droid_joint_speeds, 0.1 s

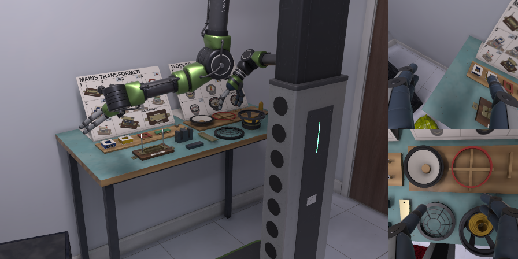R joints -5 -9 91 44 -74 73, 439 -111 109, 25 6 -97, 12 -99 -3, 101, tips 0 -60 146, 12 59 147, -12 58 147. L joints 78 -3 85 64 -98 19, 347 559 191, 74 27 -61, 41 -90 10, 126, tips 0 75 145, 12 -74 147, -12 -74 147. Torso joints 841. Base. Camera -975 1011 659, 78 -51 -35, -55 -84 -1

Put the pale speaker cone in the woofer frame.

[-0.35, 0.22, -0.32, 0.18, 0.47, -0.53, 0.19, 0.000, 0.000, 0.000, 0.000, 0.000, 0.000, 0.000, 0.000, 0.000, 0.00, 0.00, 0.00, 0.00, 0.00, 0.00, 0.00, 0.000, 0.000, 0.000, 0.000, 0.000, 0.000, 0.000, 0.000, 0.000, 0.000, 0.000, 0.000, 0.00]
